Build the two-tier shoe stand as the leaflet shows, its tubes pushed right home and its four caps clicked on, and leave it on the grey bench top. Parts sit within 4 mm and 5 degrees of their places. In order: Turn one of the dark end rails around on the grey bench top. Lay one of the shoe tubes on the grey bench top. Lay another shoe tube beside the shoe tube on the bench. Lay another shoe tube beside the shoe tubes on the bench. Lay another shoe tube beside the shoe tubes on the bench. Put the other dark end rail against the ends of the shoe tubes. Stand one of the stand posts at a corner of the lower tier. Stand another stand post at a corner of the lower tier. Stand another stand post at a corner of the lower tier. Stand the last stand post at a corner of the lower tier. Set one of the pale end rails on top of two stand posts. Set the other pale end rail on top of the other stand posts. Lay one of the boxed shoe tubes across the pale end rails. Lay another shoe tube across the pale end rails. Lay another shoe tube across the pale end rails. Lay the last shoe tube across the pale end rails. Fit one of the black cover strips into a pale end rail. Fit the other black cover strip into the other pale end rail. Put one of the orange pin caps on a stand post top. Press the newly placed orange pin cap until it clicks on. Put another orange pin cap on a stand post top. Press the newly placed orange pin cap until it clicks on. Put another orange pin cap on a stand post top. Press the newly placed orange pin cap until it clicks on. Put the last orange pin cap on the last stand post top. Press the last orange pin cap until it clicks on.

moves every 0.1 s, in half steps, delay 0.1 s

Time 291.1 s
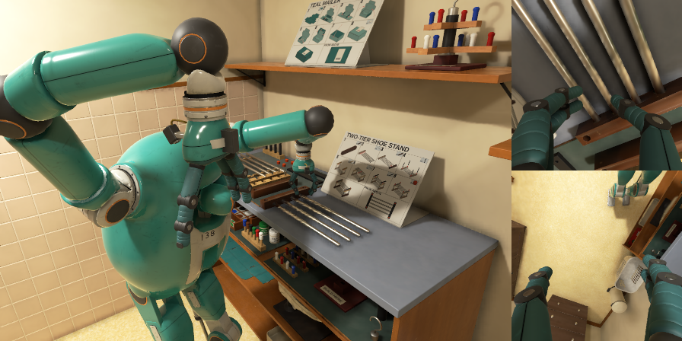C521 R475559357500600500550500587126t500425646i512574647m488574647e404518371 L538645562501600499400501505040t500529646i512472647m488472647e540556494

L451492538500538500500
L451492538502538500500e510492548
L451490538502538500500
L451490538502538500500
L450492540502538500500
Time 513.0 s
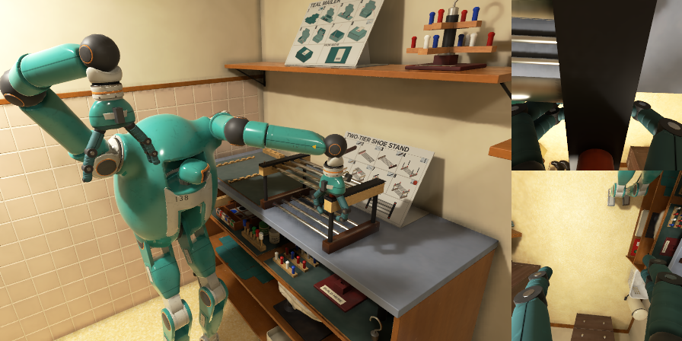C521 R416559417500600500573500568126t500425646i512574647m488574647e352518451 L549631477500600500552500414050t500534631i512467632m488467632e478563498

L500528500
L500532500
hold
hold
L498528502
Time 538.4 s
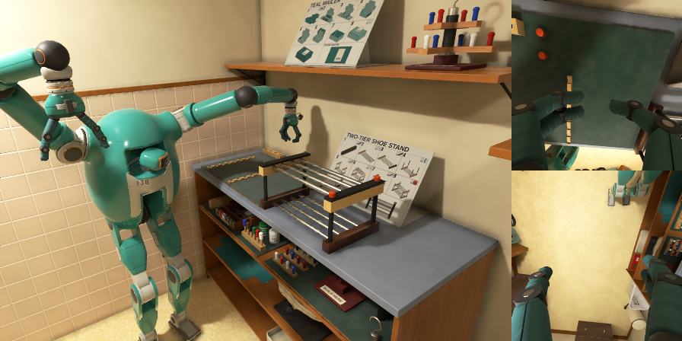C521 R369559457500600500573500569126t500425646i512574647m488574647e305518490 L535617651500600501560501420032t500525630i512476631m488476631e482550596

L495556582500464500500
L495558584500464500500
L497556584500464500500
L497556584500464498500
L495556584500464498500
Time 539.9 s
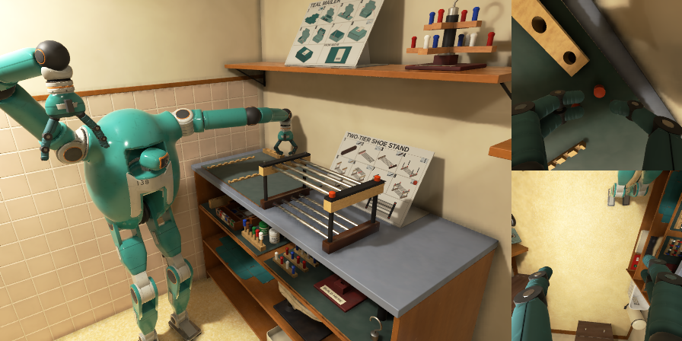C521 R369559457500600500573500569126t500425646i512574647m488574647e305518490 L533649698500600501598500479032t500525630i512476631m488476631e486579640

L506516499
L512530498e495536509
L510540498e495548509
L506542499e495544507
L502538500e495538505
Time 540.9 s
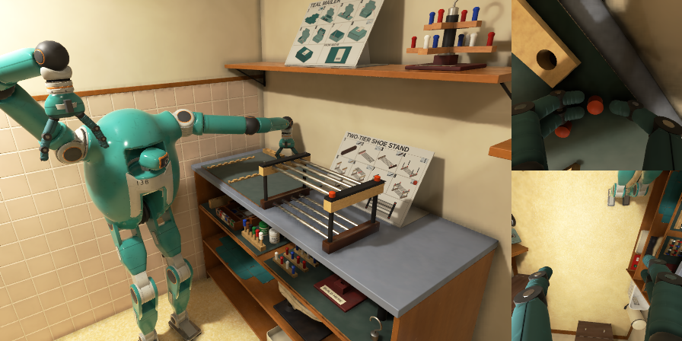C521 R369559457500600500573500569126t500425646i512574647m488574647e305517490 L534661698500600501598500479031t500525629i512477630m488476630e484592643

L502502500t500495500i500503501m500504501
L502498500i500504501
Lt500495500i500505500m500505500
Lt500497500i500505500m500505500
Li500505500m500505500
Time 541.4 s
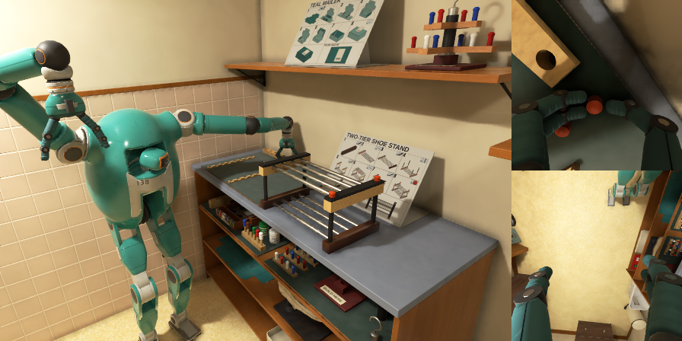C521 R369559457500600500573500569126t500425646i512574647m488574647e305518490 L535660698500600500598500479023t500520629i512480631m488480631e484591643

L500498500t500498500i500505500m500505500
Lt500497500i500505500m500505500
Lt500497500i500505500m500505500
Lt500496500i500505500m500505500
Lt500501500i500502500m500505500
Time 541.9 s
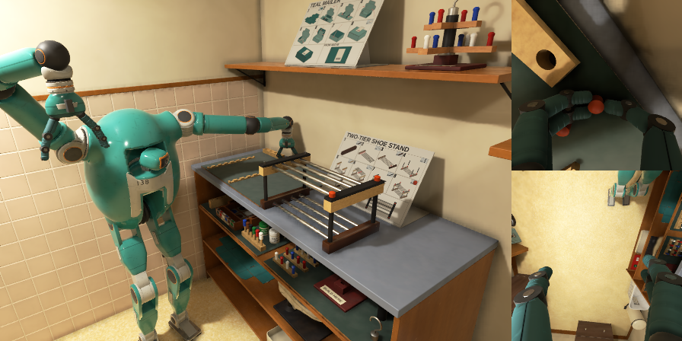C521 R369559457500600500573500569126t500425646i512574647m488574647e305518490 L535660698500600500598500479013t500517630i512487631m488487631e484591643

L500496498t500499499i500501499m500501499
L497476496t500497497i500503498m500502498e504502487
L495452493500502500500t500494496i500504497m500502497e510492472
L482434475500508500500t500496498i500503498m500502498e518474438
L466422455500512500500t500496499i500504499m500503499
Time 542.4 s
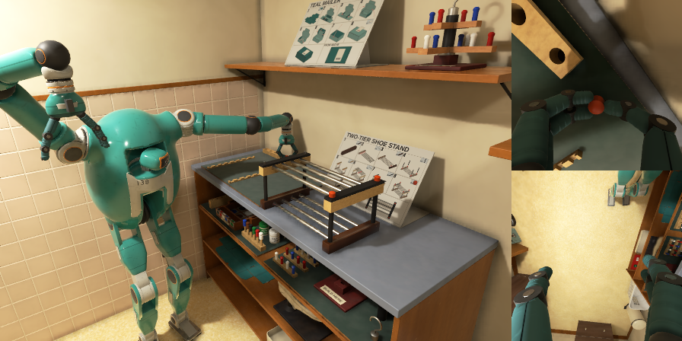C521 R370559457500600500573500569126t500425646i512574647m488574647e305518490 L534653697500600501597500478011t500516628i512488630m488489630e485590640

L458414444500514500500t500496499i500505498m500504499
L456416442500514500500t500495499e512450409
L456416442500514502500t500494498i500506497m500505498e505452416
L456416440500514502500
L456418440500514502500m500505497
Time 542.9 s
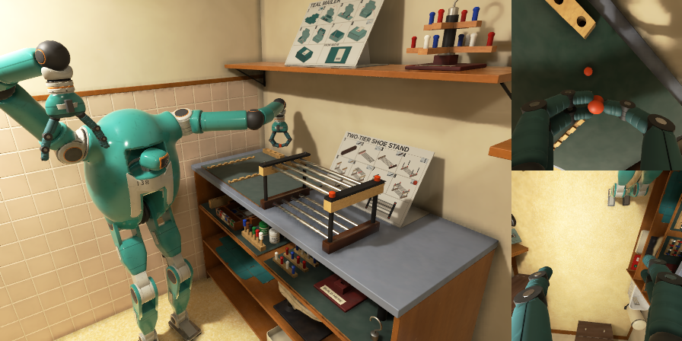C521 R369559457500600500573500569126t500425646i512574647m488574647e305518490 L523631682501600501594499465010t500516629i512488631m488489631e490578616

L456422438500514502500e489454431
L455428432500516502500e482438426
L453438423498518502500e475436419
L454456414498520502500e469458412
L454470406500522502500e463480407
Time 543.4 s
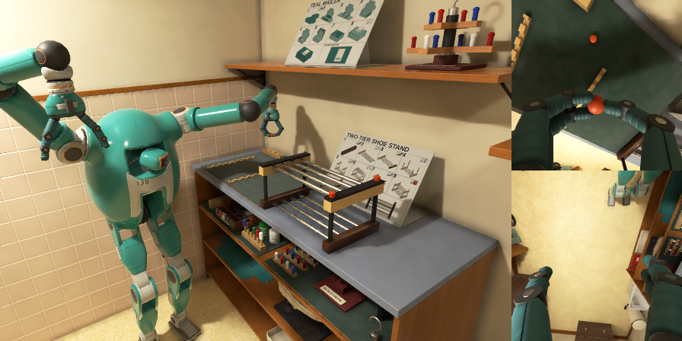C521 R369559457500600500573500569126t500425646i512574647m488574647e305518490 L511611663501600501588499452010t500516629i512488631m488489631e486564595

L458484402500524502500e456496404
L459494397500524500500
L463500397500524500500e438488405
L465500394500522502500e427474411
L469500394500522502500
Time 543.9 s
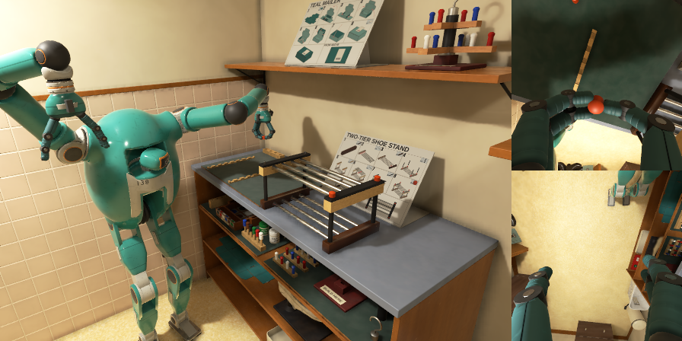C521 R370559457500600500573500569126t500425646i512574647m488574647e305518490 L500608636502600501575499434010t500516629i512488631m488489631e472561569

L471500393500522500500
L474500393498524500500
L480498392498524502500
L484500391500522502500
L488500390500522500500
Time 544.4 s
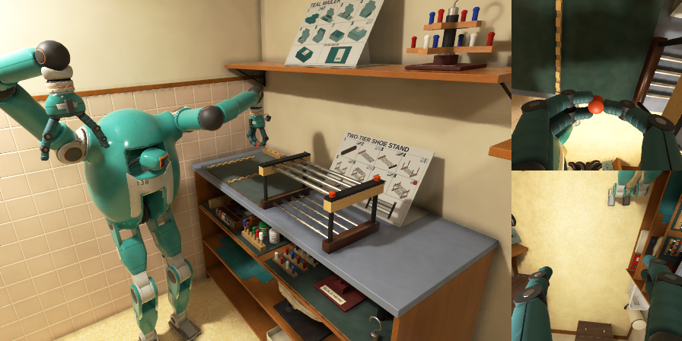C521 R369559457500600500573500569126t500425646i512574647m488574647e305518490 L493608607502600501560500420010t500516629i512488631m488489631e450561549

L492500390500514500500
L496500391498506500500e424500472
L500500391e432486481
L504498390e443492485
L507500392e454494489
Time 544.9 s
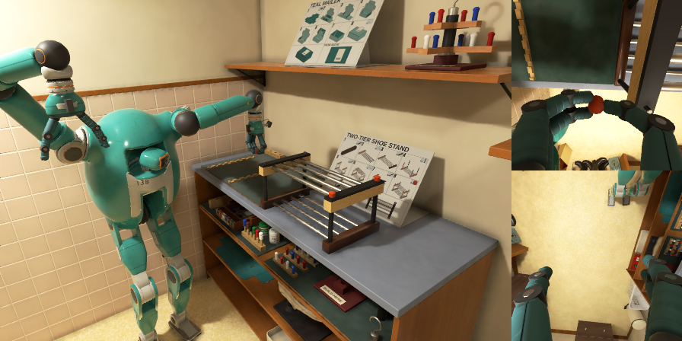C521 R369559457500600500573500569126t500425646i512574647m488574647e305517490 L492608577502600501552499415010t500516629i512488631m488489631e429563539

L508500399500500500500e465486496
L507498418e477488498
L505500442
L501500471
L501498492
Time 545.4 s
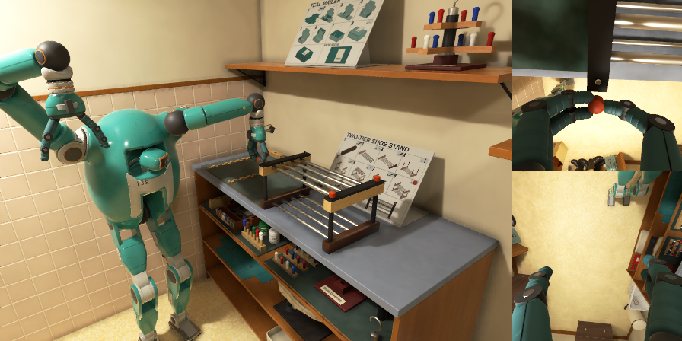C521 R369559457500600500573500569126t500425646i512574647m488574647e305518490 L494608555502600501552500415010t500516629i512488631m488489631e421562537

L500500500
Lt500495498i500507496
L502500502
L511502508502500502500
L523506517505500503500
L528508520
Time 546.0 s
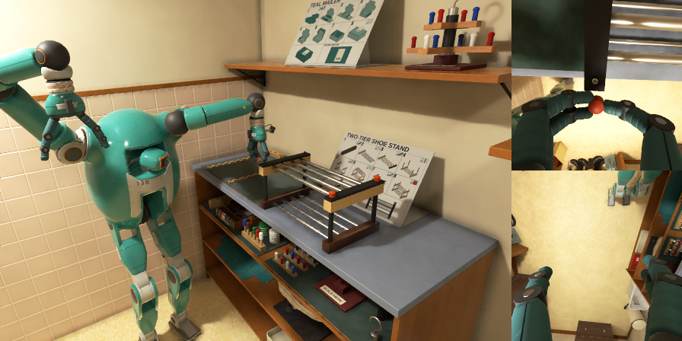C521 R369559457500600500573500569126t500425646i512574647m488574647e305518490 L494608556502600501552500415010t500516629i512488631m488489631e422562537

L523508519502500502500
L514508512502500502500
L505512503
L500516500
L498518498
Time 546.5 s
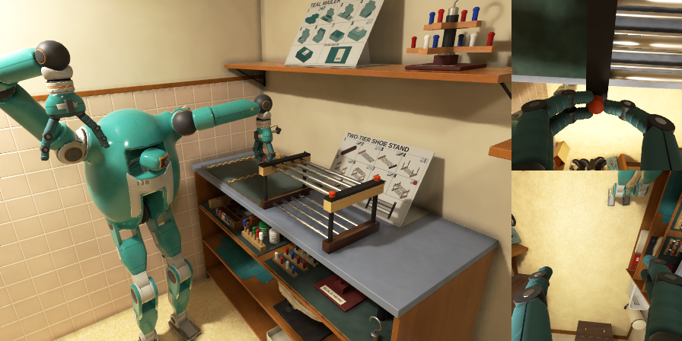C521 R369559457500600500573500569126t500425646i512574647m488574647e305518490 L499611559500600504552503415010t500516629i512488631m488489631e428563538

L500510500
L500504500
hold
hold
Lt500498499i500503498m500503499
Lt500499500i500501500m500501500
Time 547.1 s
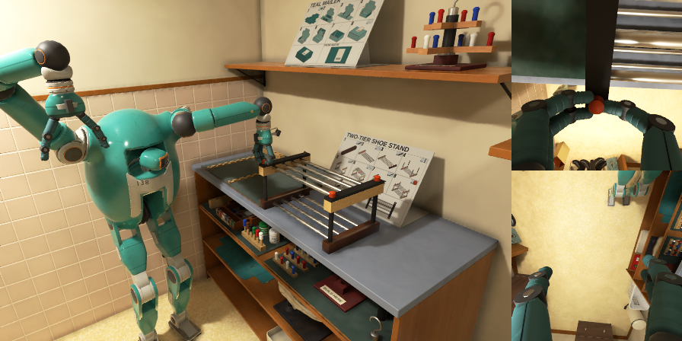C521 R369559457500600500573500569126t500425646i512574647m488574647e305518490 L499613559500600504552503415010t500516629i512488630m488489630e427564538

Lt500501500i500498500m500498500
Lt500503500i500497500m500497500
Lt500504500i500496500m500495500
Lt500508500i500490500m500490500
Lt500514500i500486500m500486500
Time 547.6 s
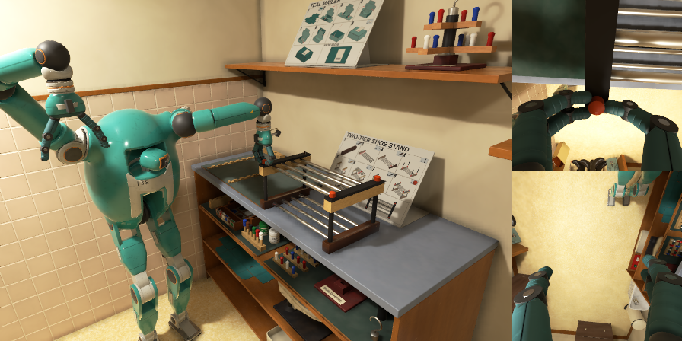C521 R369559457500600500573500569126t500425646i512574647m488574647e305518490 L499613559500600504552503415017t500519629i512485630m488485630e427564538

Lt500515500i500489500
Lt500507500
Lt500500501
L500508500t500502502i500494502m500494502
L498520498498500498500t500502502
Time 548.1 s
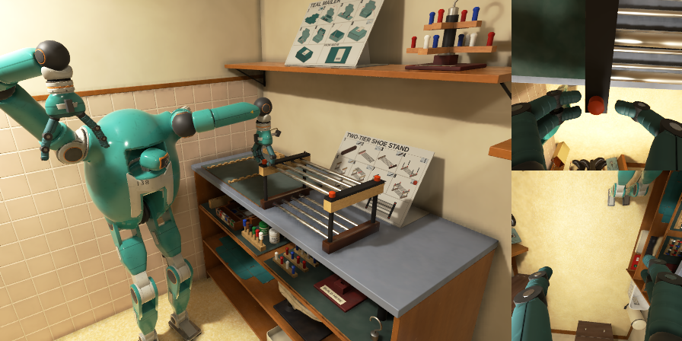C521 R369559457500600500573500569126t500425646i512574647m488574647e305518490 L499613559500600504552503415042t500531629i512472631m488472630e427564538

L496532499496500499500i500495501
L496538499496500499500i500498500m500498500
L498544498
L500552498
L500552500
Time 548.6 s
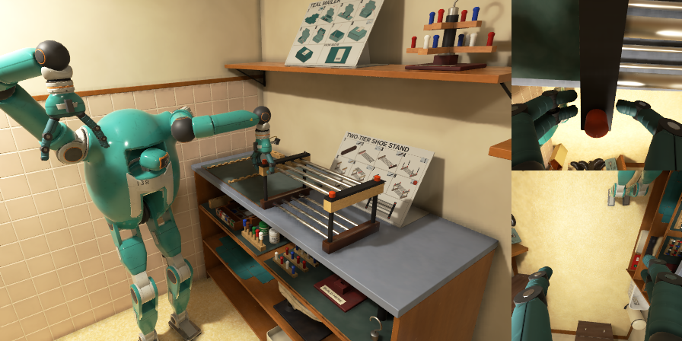C521 R369559457500600500573500569126t500425646i512574647m488574647e305518490 L498623559501600501552501415050t500534631i512467632m488467632e426569537

L500540500
L500530500
L500524500
L500524500
L498530500
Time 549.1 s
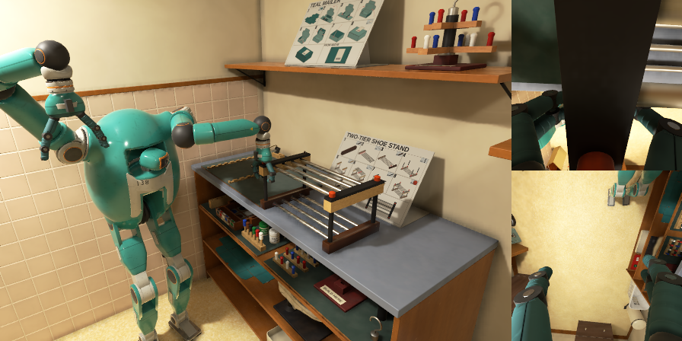C521 R369559457500600500573500569126t500425646i512574647m488574647e305518490 L498631559501600501552500415050t500534631i512467632m488467632e426574537

L498532500
hold
hold
hold
hold
L498506502
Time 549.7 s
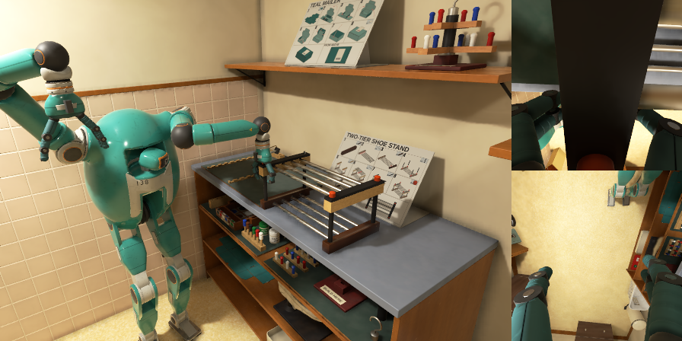C521 R369560457500600500573500569126t500425646i512574647m488574647e305518490 L498632558502600501552500415050t500534631i512467632m488467632e426575537

L498480502e502478502
L500442502498500502500
L500404500
L498392500
L501398506t500496499i500504499m500504499
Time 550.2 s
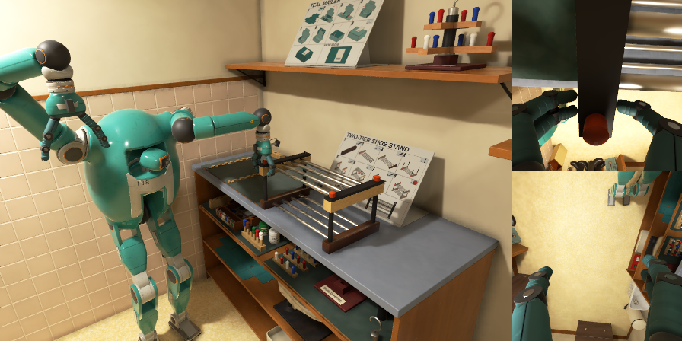C521 R370559457500600500573500569126t500425646i512574647m488574647e305518490 L498620559501600500552500415050t500534631i512467632m488467632e426567537

L510428539t500495499i500505499m500505499
L520462574
L521500594t500498499i500505499m500506499
L520524598t500497499i500501499m500501499
L518538598t500495499i500502499m500502499e554502522
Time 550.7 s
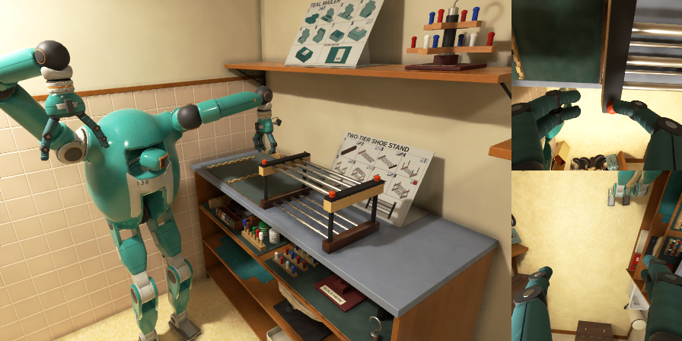C521 R369559457500600500573500569126t500425646i512574647m488574647e305518490 L501605572500600500552500415040t500529630i512472631m488472631e434558541

L518540598t500497500i500503500m500502500e557502525
L518538598t500500499i500502500m500502500
L518540598502498500500t500498499i500503499m500504499
L518540598t500501500i500501500m500501500
L518540598t500498500i500502500m500502500
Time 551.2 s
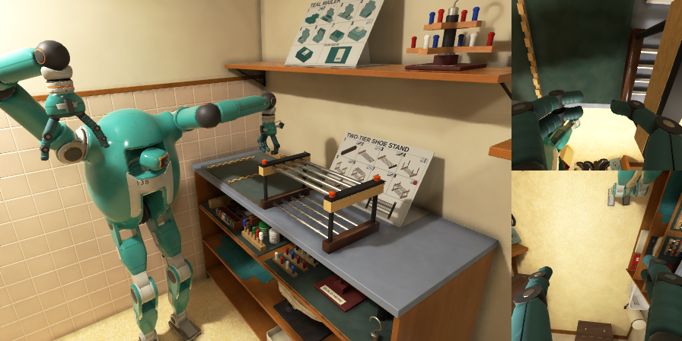C521 R369559457500600500573500569126t500425646i512574647m488574647e305518490 L506615598500600500552500415034t500526629i512475630m488476630e450559549

L518538598t500500501i500500501m500500501
L518538598t500497499i500502499m500503499
L518538598t500500501i500499500m500499500
L518538596
L518538598t500501501i500499501
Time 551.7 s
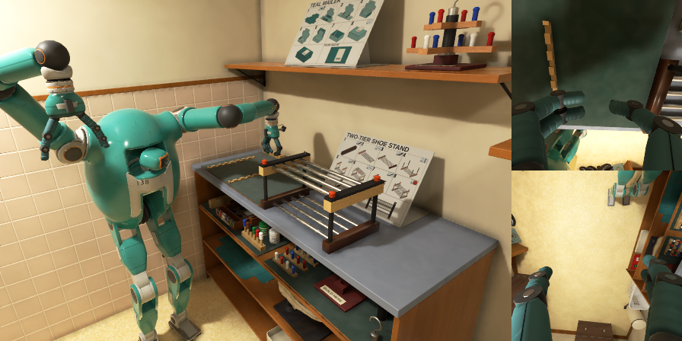C521 R369559457500600500573500569126t500425646i512574647m488574647e305518490 L511625625500600500553500415030t500524629i512477630m488478630e468563563

L518538598
L518538598
L518538598
L518538598
L518538596
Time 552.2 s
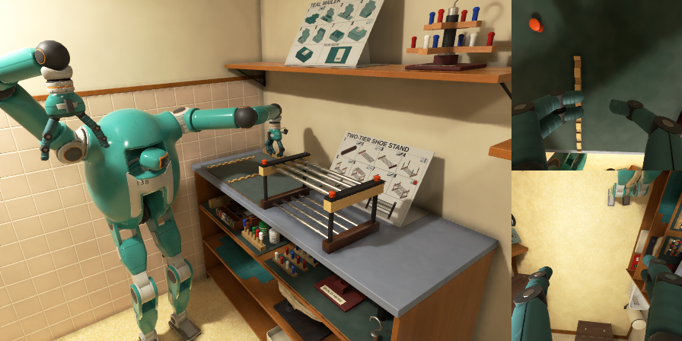C521 R369559457500600500573500569126t500425646i512574647m488574647e305518490 L515635652500600500553501415032t500525630i512476631m488476630e482569585

L518538596
L518538598500498498500
L518538596
L517534590
L514526571502500500500
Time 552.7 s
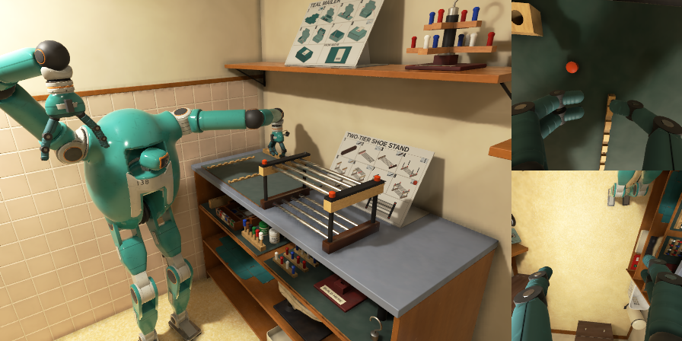C521 R369559457500600500573500569126t500425646i512574647m488574647e305518490 L520645678500600500553500415032t500525630i512476631m488476630e489577610

L508518549
L504510526
hold
hold
hold
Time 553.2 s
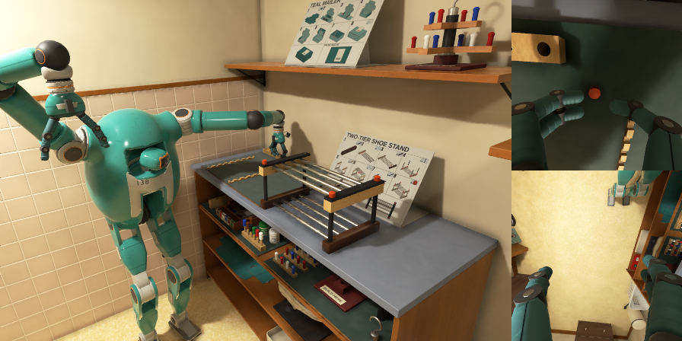C521 R369559457500600500573500569126t500425646i512574647m488574647e305518490 L522650690500600500553500415032t500525630i512476631m488476630e489580623

hold
hold
L500500498
hold
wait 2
L498518500
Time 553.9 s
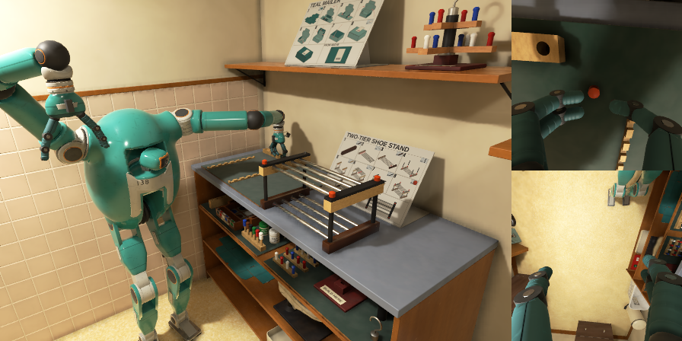C521 R369559457500600500573500569126t500425646i512574647m488574647e305517490 L522649689500600501553501415032t500525630i512476631m488476630e489580622

L496534503
L496542503
L498540502
L500536500
L500530498
